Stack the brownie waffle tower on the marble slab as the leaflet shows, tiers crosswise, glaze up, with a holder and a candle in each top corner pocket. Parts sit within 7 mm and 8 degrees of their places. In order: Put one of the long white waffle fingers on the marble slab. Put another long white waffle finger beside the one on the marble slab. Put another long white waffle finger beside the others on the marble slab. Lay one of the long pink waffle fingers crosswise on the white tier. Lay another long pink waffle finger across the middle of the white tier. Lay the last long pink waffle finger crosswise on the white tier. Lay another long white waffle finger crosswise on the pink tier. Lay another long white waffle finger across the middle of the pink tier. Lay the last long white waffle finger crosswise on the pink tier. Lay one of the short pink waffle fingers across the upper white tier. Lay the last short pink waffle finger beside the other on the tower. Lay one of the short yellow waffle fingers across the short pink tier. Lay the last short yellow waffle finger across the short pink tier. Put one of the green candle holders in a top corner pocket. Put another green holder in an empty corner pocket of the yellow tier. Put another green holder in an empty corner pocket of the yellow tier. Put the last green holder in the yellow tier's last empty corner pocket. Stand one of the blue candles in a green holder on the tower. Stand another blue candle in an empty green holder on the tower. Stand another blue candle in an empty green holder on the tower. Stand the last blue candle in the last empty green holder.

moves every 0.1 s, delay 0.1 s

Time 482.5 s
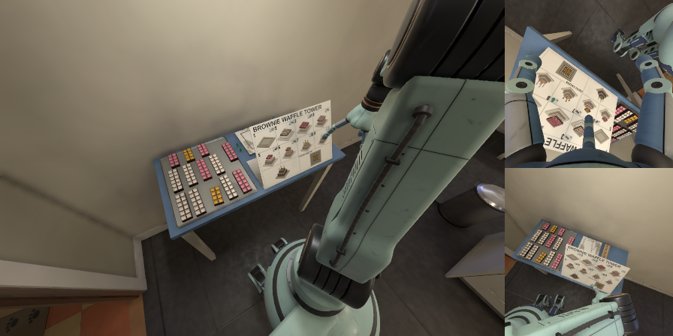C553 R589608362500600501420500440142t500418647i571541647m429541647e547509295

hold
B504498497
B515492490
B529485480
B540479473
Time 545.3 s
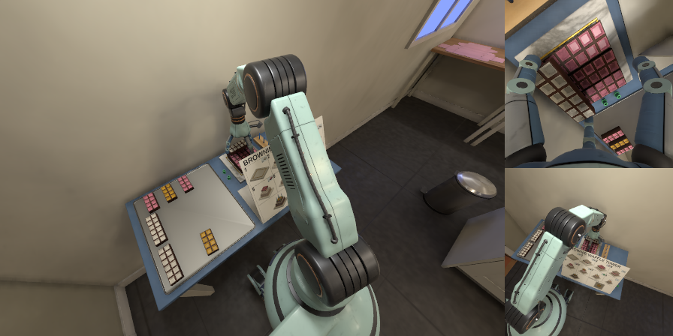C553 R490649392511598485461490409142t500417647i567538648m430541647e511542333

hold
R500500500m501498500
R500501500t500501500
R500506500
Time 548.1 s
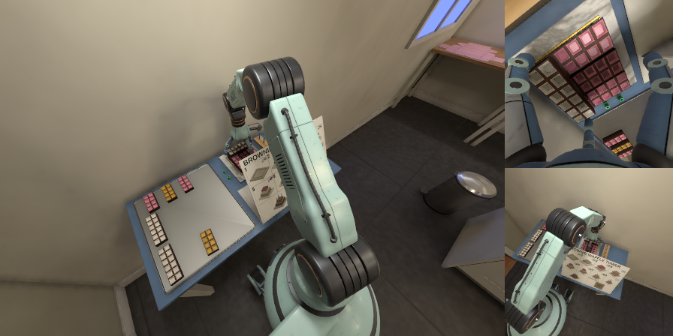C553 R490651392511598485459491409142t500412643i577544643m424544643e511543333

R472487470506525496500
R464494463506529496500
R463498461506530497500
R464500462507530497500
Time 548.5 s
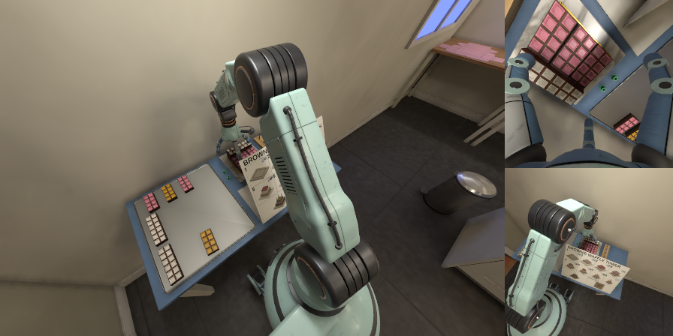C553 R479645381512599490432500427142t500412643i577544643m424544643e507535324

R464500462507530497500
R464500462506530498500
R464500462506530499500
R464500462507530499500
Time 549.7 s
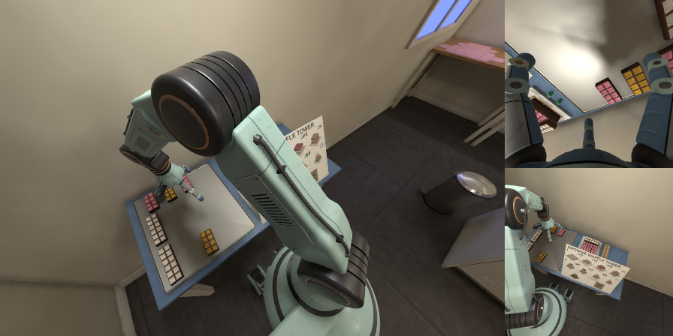C553 R432645330513599505417508555142t500412643i577544643m424544643e487530297

R466507464507530503500
R469519467507530503500
R474529472507529503500
R484531483505523503500
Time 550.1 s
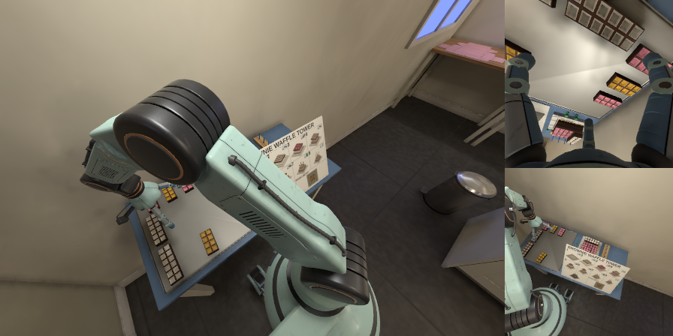C553 R417649314513599510450498586142t500412643i577544643m424544643e477536290

R493526493504517503500
R499514499502509502500
R500504500
hold
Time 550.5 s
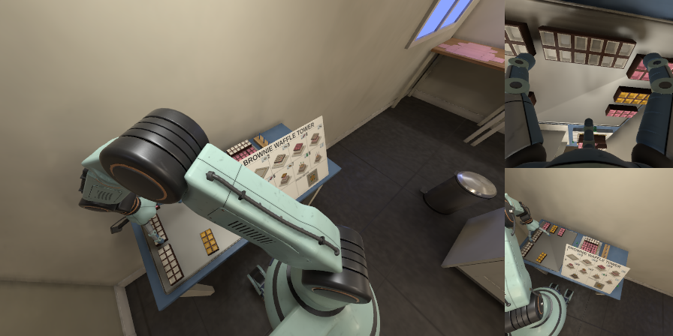C553 R412659309513598513474491596142t500412643i577544643m424544643e471543288

hold
R500506500
R500512499
R500513499
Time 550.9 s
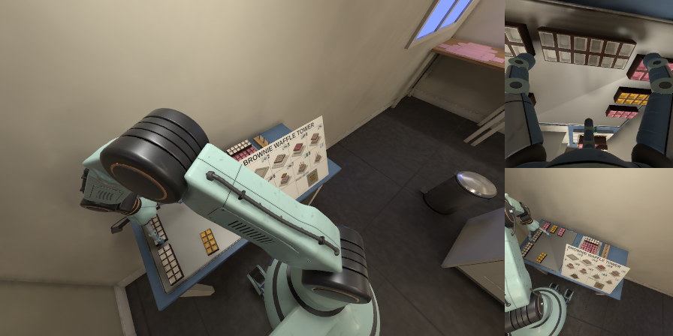C553 R412661309513598513474491596142t500412643i577544643m424544643e470544288

R500512500
R501510500
R500507500
hold
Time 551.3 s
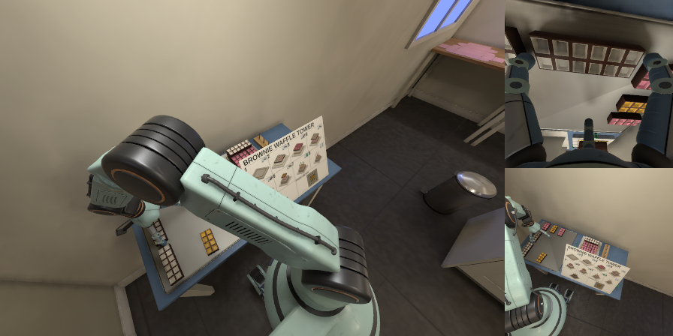C553 R412666309513598513474491596142t500412643i577544643m424544643e468546288

hold
Rt500505503i495497503m505497503
Ri491495504m509495504
Rm506497503
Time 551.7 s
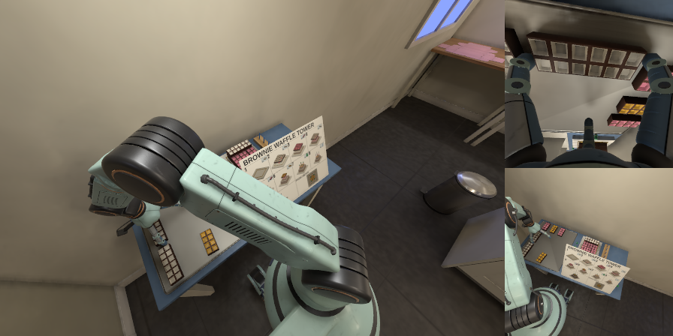C553 R412667309513598513474491596142t500414644i575543644m426543644e468547288

Rt500498499i502501499
Rt500502501i500499501m505497502
Rm505497501
hold
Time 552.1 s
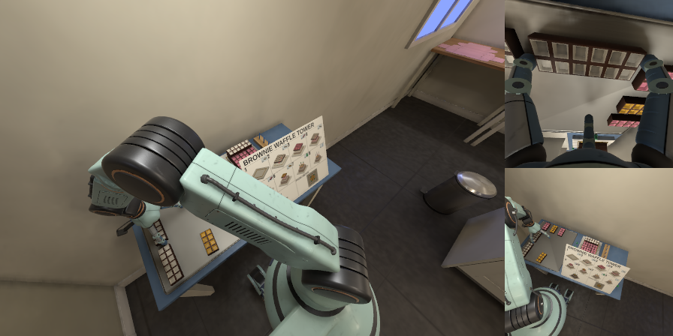C553 R412667309513598513474491596142t500414645i573543645m432539647e468547288

Rt500503501i497498501m502499500
hold
Ri498498501
hold
R500498500
R500488500500501500500
R502475502500503500500
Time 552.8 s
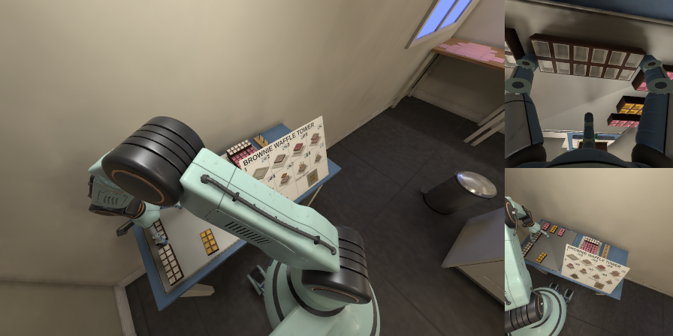C553 R412666309513598513474491596142t500416645i572543645m435537648e468547288

R508461507500510501500
R517454514499518502500
R528462524499521502500
R537476533499521501500
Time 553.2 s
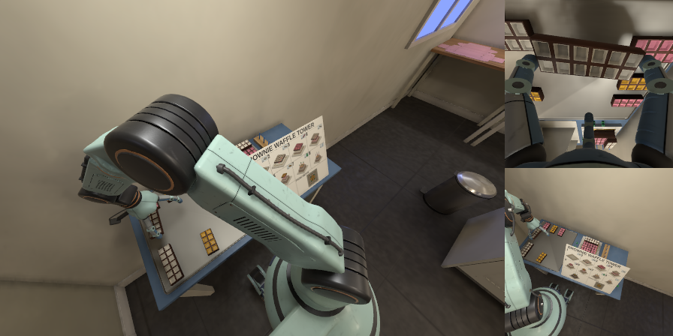C553 R416651312513599510490491599142t500416645i572542645m436537648e476537289

R542488537499521501500t500503502i497498502m502499500
R544496538499521501500
R545499539500521500500t500503501i496497502m502499500
R545500539500520500500t500503501i497497502
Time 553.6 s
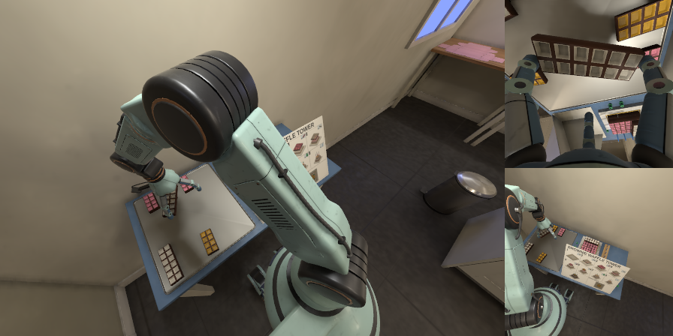C553 R434644328512599504522493597142t500417646i571542646m437536648e489528296

R543500538499521500500
R544500539499521499500
R545500539500521499500
R544499538500521499500
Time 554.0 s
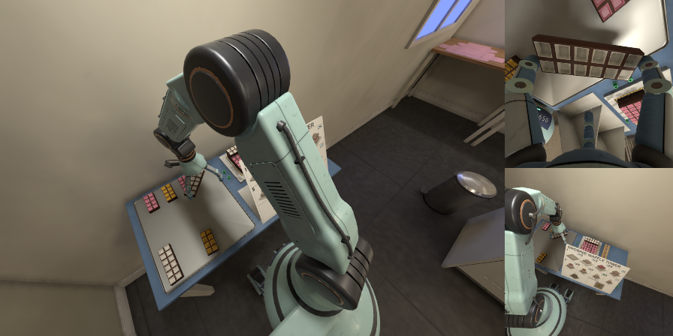C553 R454644345513599499552494585141t500418647i571542647m438536648e498526304

R544499538500521499500
R545500539500520498500
R544500539500521498500
R544500538500521498500
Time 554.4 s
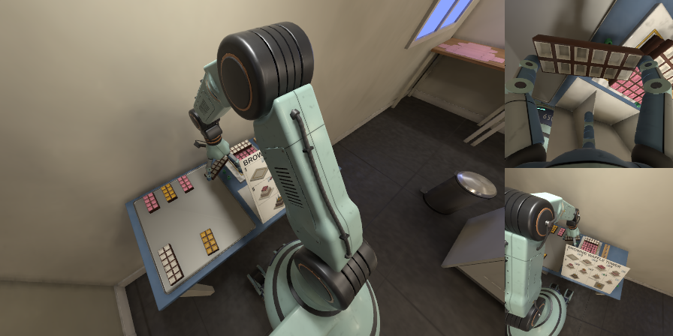C553 R473644362513599494576494564141t500418647i570542647m438536648e506526312

R544501538500521498500
R542502537499520498500
R533506529500516498500
R522511518500511498500
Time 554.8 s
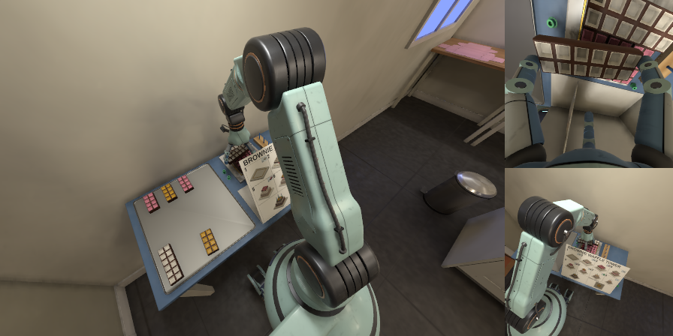C553 R492644379512599488593493537141t500418647i570542647m438536648e513530322

R510508508500506498500
hold
hold
hold
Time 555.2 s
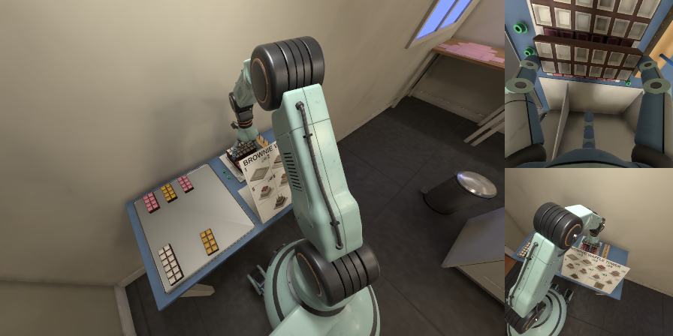C553 R498647384513598486596491526140t500419647i570541647m438536648e515534327

R500506500
R500511500
R499512500
R498510501501500500500
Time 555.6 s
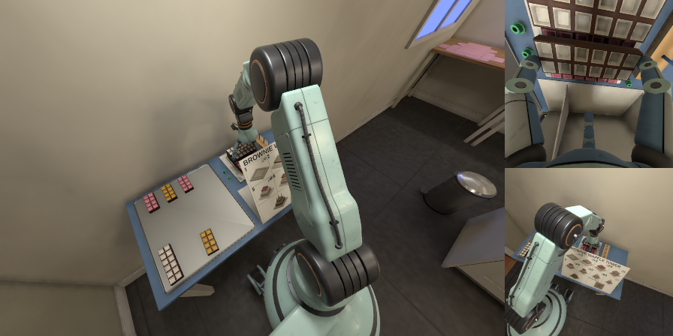C553 R498650384513598487596491527140t500419647i570541647m438536648e514535327

R499508502
R499505502
hold
hold
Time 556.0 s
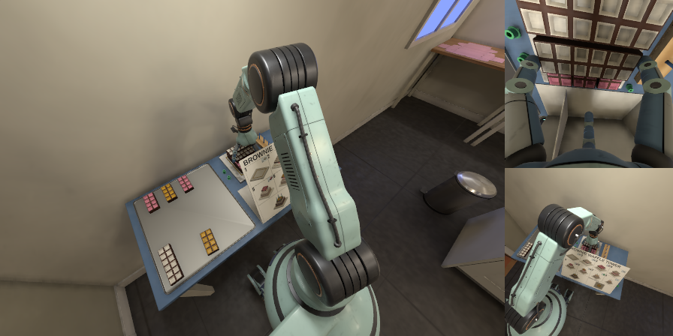C553 R498653384513598487596491527140t500419647i570541647m438536648e514537329

hold
R500501500t500501500i499499500
Rt500499500i499500500
R500500500t500498499i502501499m498501500
Rt500496498i504502498m496502500
Rt500492496i509504495m488507497
Rt500494497m488507496
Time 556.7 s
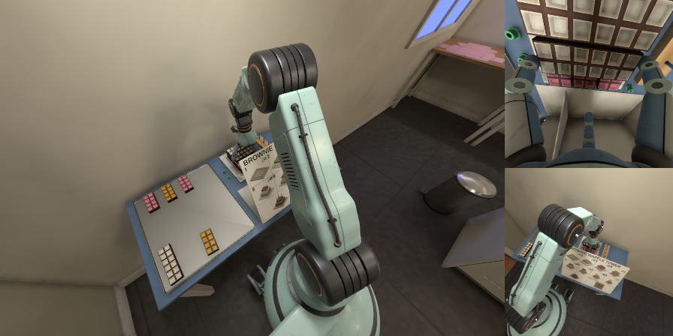C553 R498653384513598488596491527142t500417646i571542646m436537648e514537329

Rt500497498i503501498m491505496
hold
hold
hold
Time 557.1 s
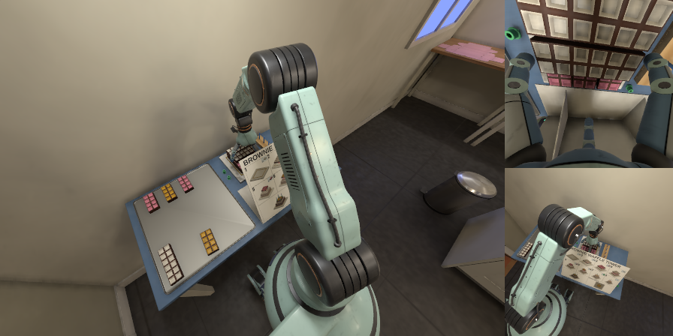C553 R498653385513598487596491527142t500411643i577545643m424544644e514537329

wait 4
R499487499500498500500
R494476495500496501500
R478479481500490501500
R462488467500484501500
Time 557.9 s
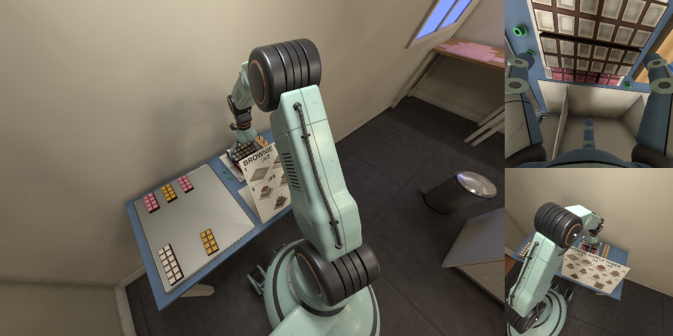C553 R497648384513598488595491529142t500411643i577545643m424544643e514534326

R454494458500481502500
R456498455500481502500
R460500452500481501500
R464500449500481501500
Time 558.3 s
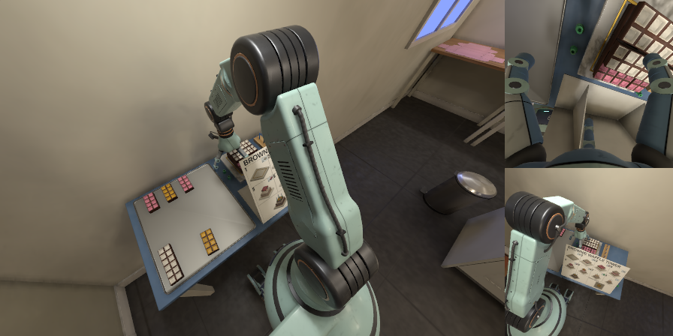C553 R479645367514599492584493554142t500411643i577545643m424544643e508527315

R466500446500481502500
R469500445500481501500
R472500444500481501500
R474500443500481501500
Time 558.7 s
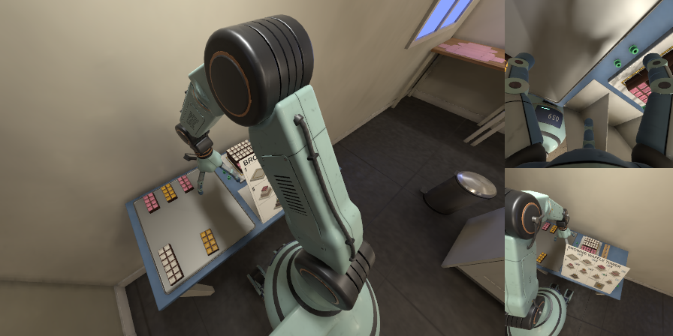C553 R464645343514599498565493576142t500411643i577545643m424544643e502523303

R475500442500481500500
R476500442500481500500
R476500441499481500500
R477500441499481499500
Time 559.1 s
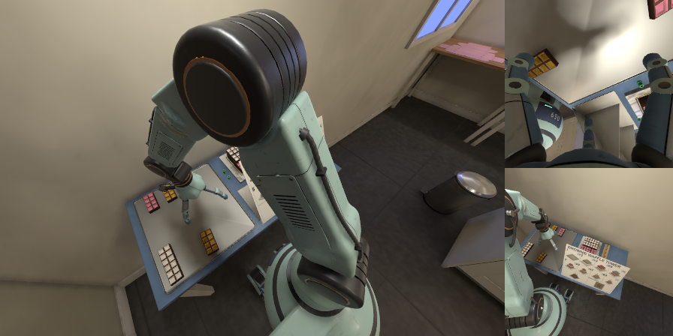C553 R453645318514599503540491591142t500411643i577545643m424544643e499520291

R477503443499482499500
R476507443499481499500
R477517446500481498500
R480527454500482498500
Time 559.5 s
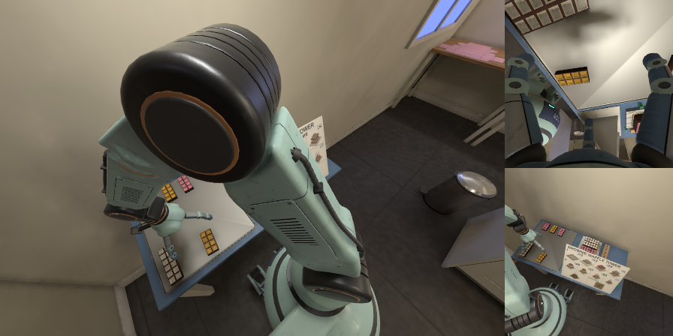C553 R442646292514599507511491599142t500411643i577545643m424544643e492520281

R486532469499485499500
R494529485499489500500
R498517496
hold
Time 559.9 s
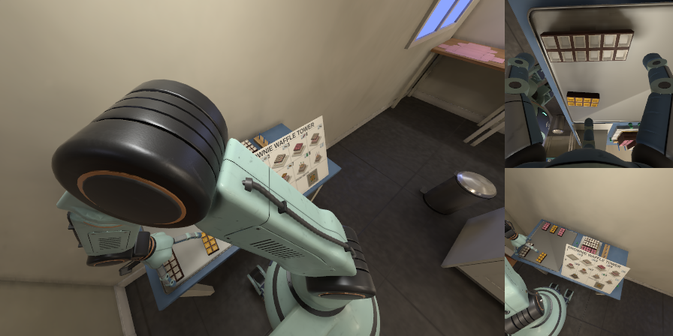C553 R437658278515598511488490599142t500411643i577545643m424544643e481528274

hold
R500500501500500500500
R500501501
R500506500
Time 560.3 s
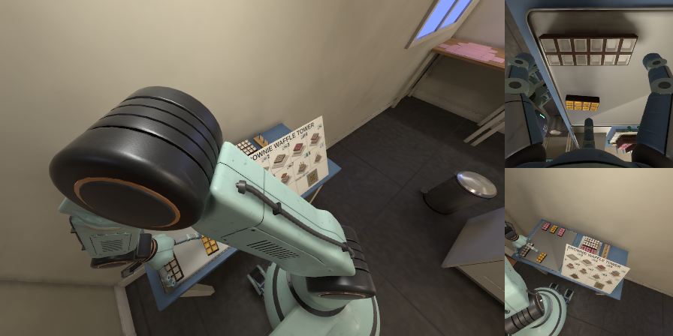C553 R436660278514598511487491599142t500411643i577545643m424544643e480529274

R501511500
R500513501
R500512501
R500509500
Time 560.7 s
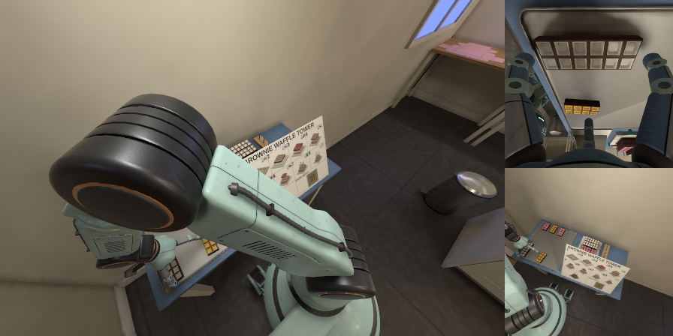C553 R436664278514598511487491599142t500411643i577545643m424544643e478531275

R500506500
R500504500
hold
hold
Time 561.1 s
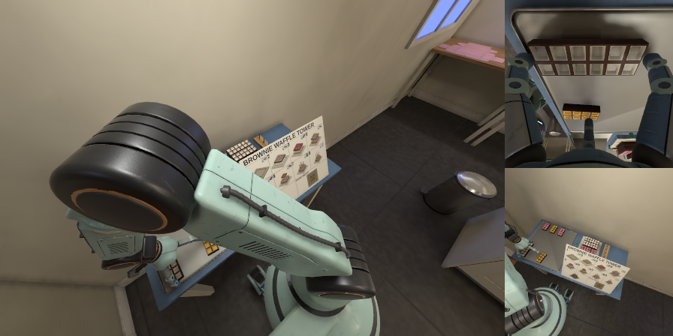C553 R436667278514598511487491599142t500411643i577545643m424544643e476533275

Rt500507504i495497503m505497503
Ri491494504m509495503
Rt500506503i496497503m504498503
Rt500498499i502501499m503498501
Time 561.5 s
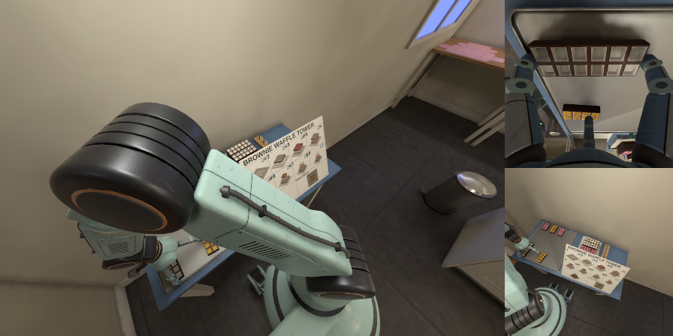C553 R436667278514598511487491599142t500416645i572542645m430541646e476533275

Rt500500499i500499500m504498501
hold
Rt500502501i497498502m504498501
Rt500504502i497498502m503498500
hold
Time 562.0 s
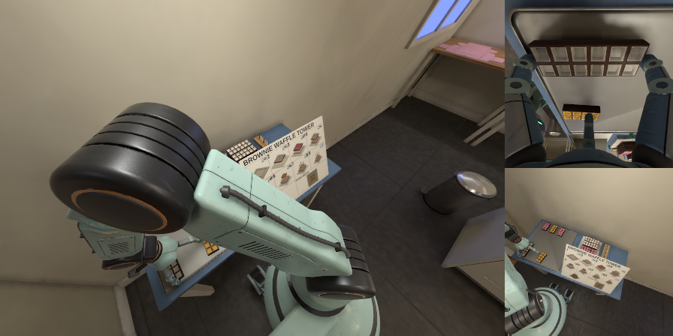C553 R436667278514598511487491599142t500416645i573542645m434538647e476533275

Ri497498502m502499500
hold
R500498500t500502501
R500487500500501500500
R501473503500504500500
R506460515499511501500
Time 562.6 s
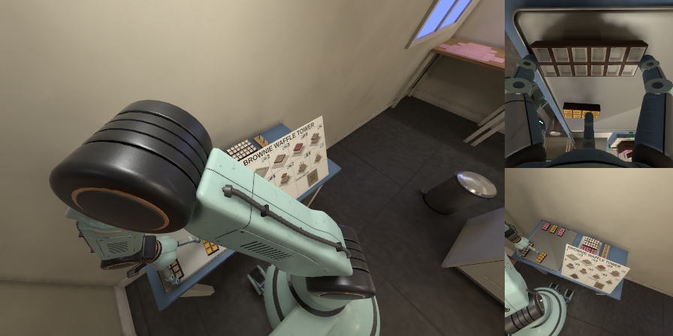C553 R436664278514598511488491599142t500417646i572542646m437537647e478531275

R512455529499517502500
R517463543500520502500
R521477553500521501500
R522489558500522501500
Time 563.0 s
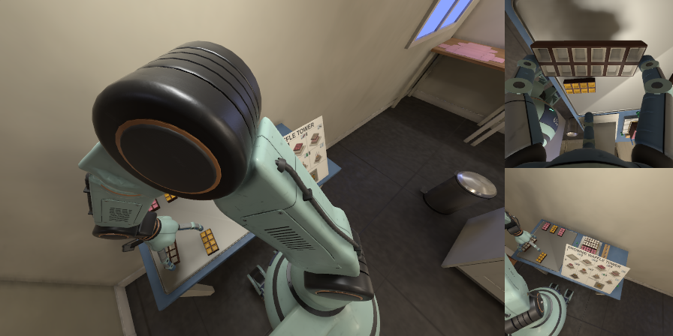C553 R441647289513599507511492599142t500417646i571542646m437537647e491521280

R523495558500521501500
R524498559500521500500
R525500559500521500500
R525501559500521500500t500503501i498497501m501499500
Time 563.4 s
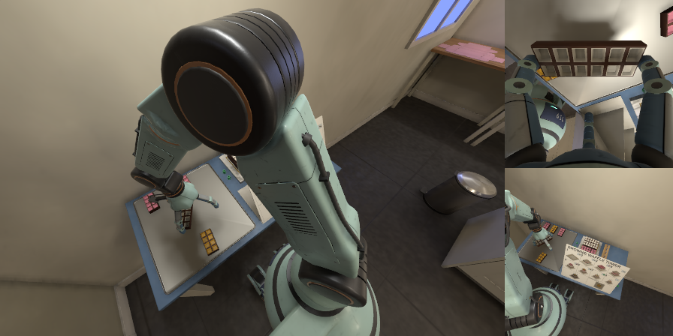C553 R451644315513599501542493590142t500417646i571542646m437537647e499519291

R527501559500521500500
R528500557500521500500t500503501m501499500
R530500557500521499500
R533501555500521499500
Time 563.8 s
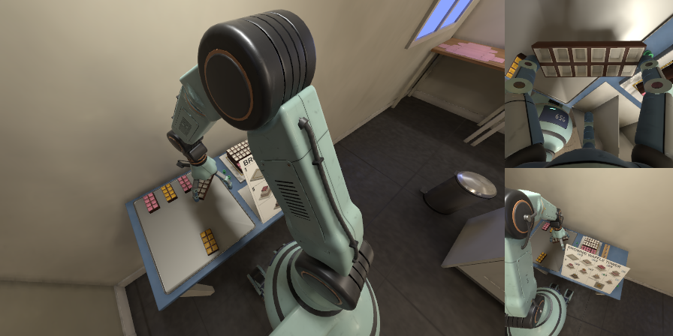C553 R463644341512599495569495572141t500419646i571542647m438536647e503522302

R537501553500521499500
R541500547500521498500
R547500542500521498500
R552500532500520498500
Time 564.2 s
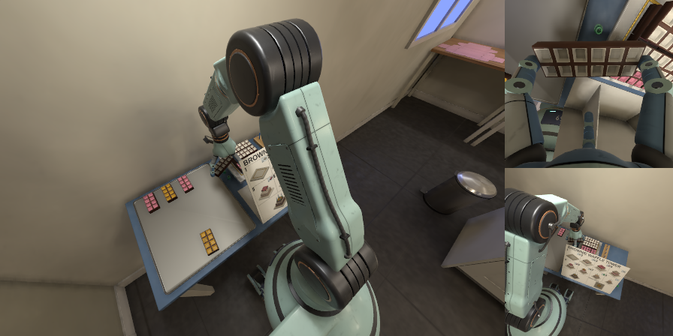C553 R479644364511599490589494546140t500419646i571541647m438536647e509526314

R555501522500520497500
R544507510500516497500
R528512502500511498500
R513509499500506499500
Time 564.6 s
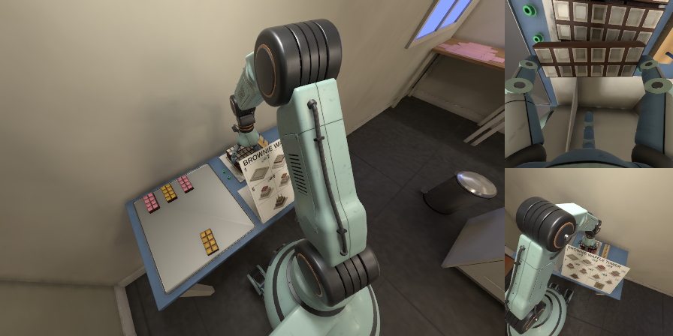C553 R501645374511598486598492519140t500419647i571541647m438536647e517527320

hold
hold
hold
R500505499500500499500
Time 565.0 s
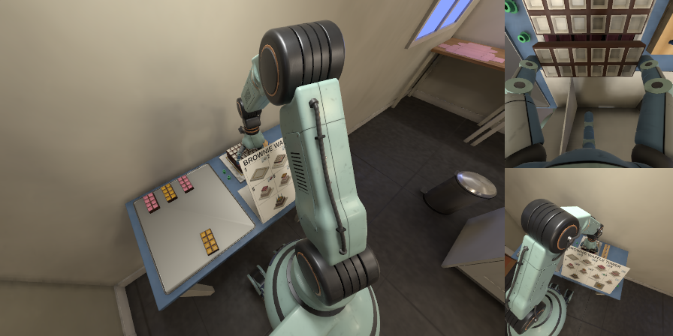C553 R504647374510598485599491513140t500419647i571541647m438536647e518528321

R500511499
R499512501
R499511502t500502501i497498501m501500500
R499508502
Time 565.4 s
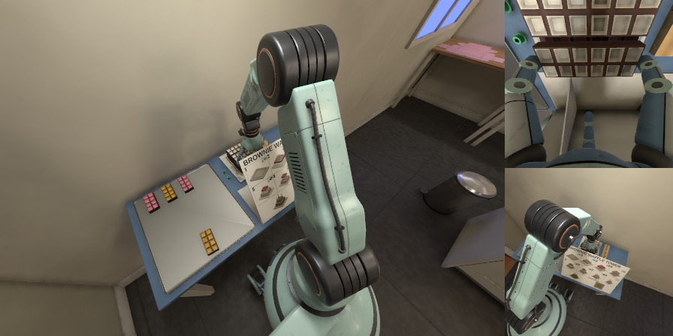C553 R504651374511598485599491513140t500419647i571541647m438536647e517529323

R498505501
hold
hold
hold
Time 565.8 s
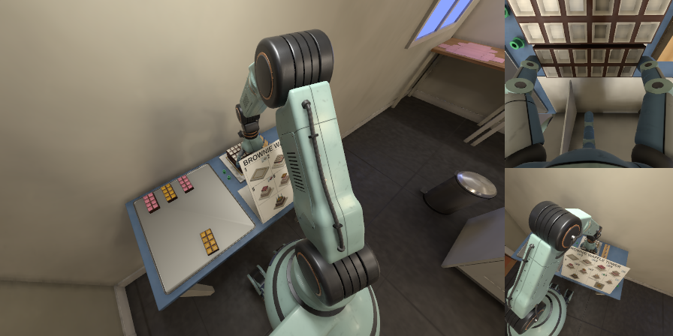C553 R504653374511598485599491513138t500420647i569541647m439536647e517531325

Rt500501500i499499500
Rt500499500i500501500
Rt500498499i502501499m498501500
Rt500496498i504502498m496502500
Rt500491495i508504495m486508496
Rm487507496
Rt500497498i503501498
Rm496502498
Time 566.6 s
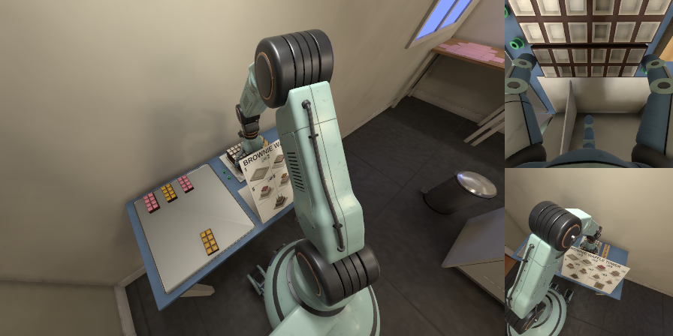C553 R504653374511598485599491513142t500411643i576545643m428542645e517531325

Ri500499501
hold
hold
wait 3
R499487500500498500500
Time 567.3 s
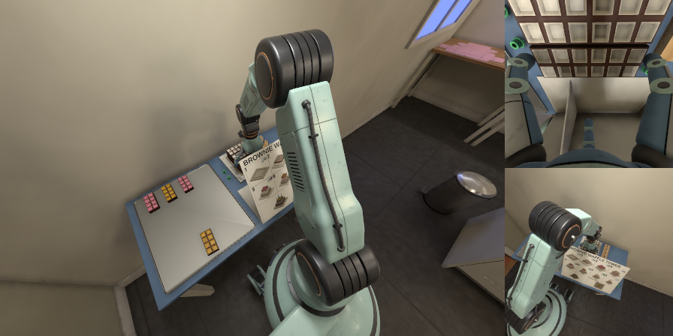C553 R504653374511598485599491513142t500412643i577545643m424544643e517531325

R494476500501494501500
R476478499502484502500
R456487496501473502500t500505504i494496504m504498503
R447494488501469501500t500511504i488493504m509495504
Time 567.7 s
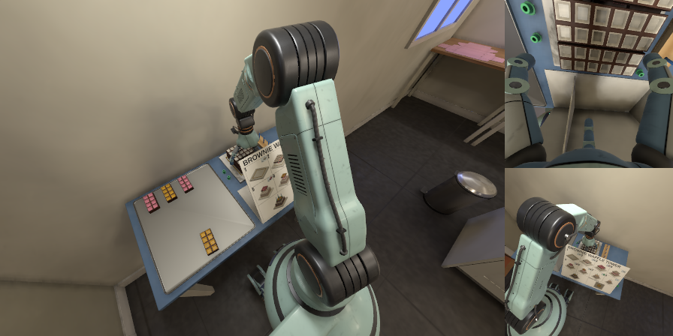C553 R496645374512599489595492531142t500412643i577544643m424544643e516528320

R447498479502469501500t500511503i488493503m509495503
R449500472502469500500t500509501i490494501m509495502
R448500469501469500500t500503500i490494500m511494500
R446500474500469500500t500502500i491495500m510494500
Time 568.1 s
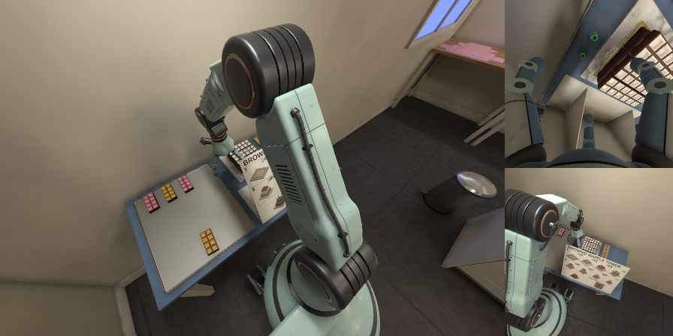C553 R473645364515599498570491571133t500425647i563536647m435538647e506527314

R443501480500469499500t500507500i497498500m508495500
R441504488501470498500t500509500i497499500
R440508495500470497500t500508500i500500499m501500500
R442517502500471497500t500503501i489494500m510494500
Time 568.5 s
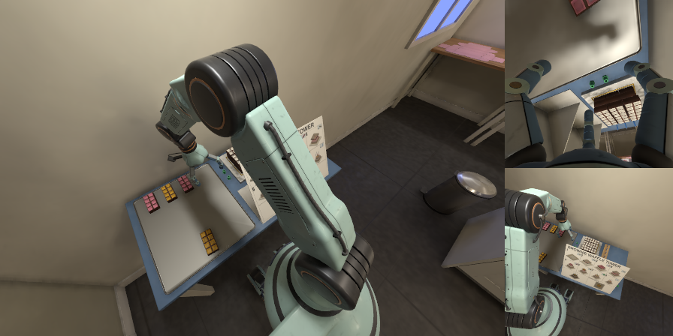C553 R448646357517598507529489595115t500433647i556533647m444532647e494531309

R448526505500472497500t500501500i499499500m501500500
R465530505500477497500t500502500i496497500m504497500
R483528503500484498500t500502499i504502500m496502500
R495516502501492500500
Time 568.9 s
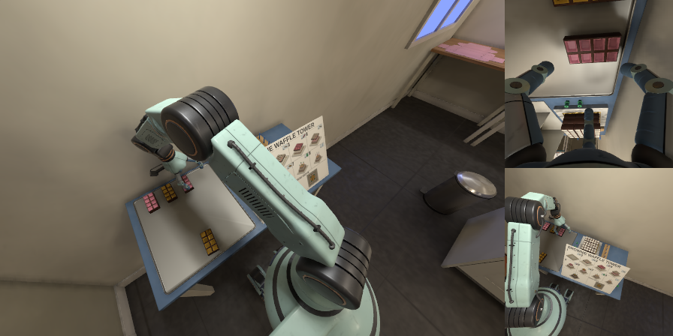C553 R429657358519597513491489599106t500436647i552530647m448530647e479547310

R499505500
hold
hold
R499506502
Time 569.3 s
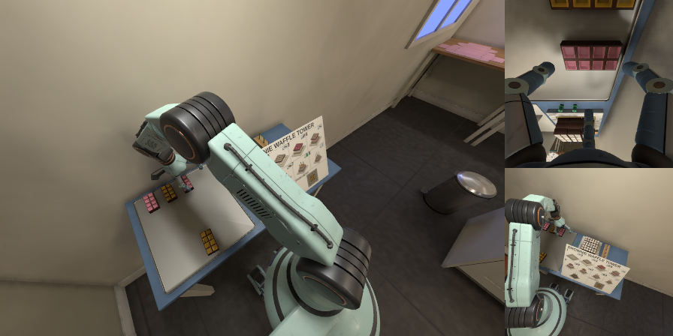C553 R428659358519597514486488598110t500436646i555531647m445531647e477550310

R498512503
R498514502
R499513500
R500510500
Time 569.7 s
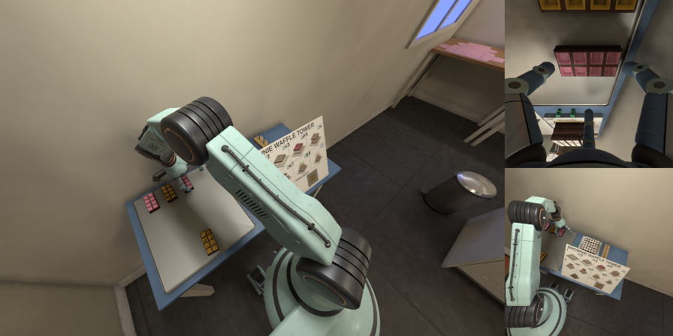C553 R427664359519597514486488598110t500436646i555531647m445531647e476553311

R500506500
hold
hold
hold
